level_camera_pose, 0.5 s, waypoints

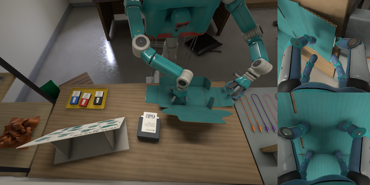R 197 795 431, 0 100 0, 66 0 -75, 81, tips 0 -47 123, 46 0 123, 0 47 123, -47 0 123. L 517 781 443, -54 77 -33, 53 62 58, 45, tips 0 30 123, 29 0 123, 0 -29 123, -31 0 124. Base. Camera 810, -6 85 52, 100 7 0
R549699358500600500566500425081t500500500i500500500m500500500r500500500 L629695361446577467553562558045t500500500i500500500m500500500r500500500 B500500500

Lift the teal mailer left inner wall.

R549701358500600501566501425082i503500501m500502500r504500501 L626690360451581468541554573046t500500501i499500499r511500497
